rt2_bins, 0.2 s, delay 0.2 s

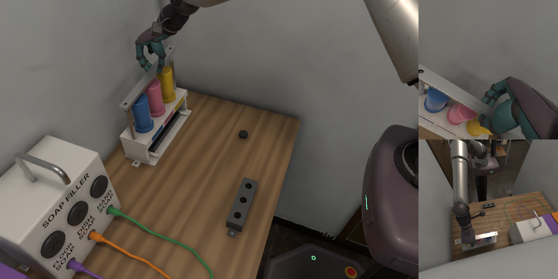R 751 -176 254, -1 0 -100, 100 1 -1, 21, tips 16 27 124, 24 63 125, 7 63 125, -10 43 56, -22 42 51. Base. Camera 309 440 735, 27 -63 -73, -92 -39 0

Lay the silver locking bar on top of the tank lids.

0 128 127 124 129 128 128 238 128 128 128 128 128 128 128 128 128 128 128 128 128 128 128 128 128 128
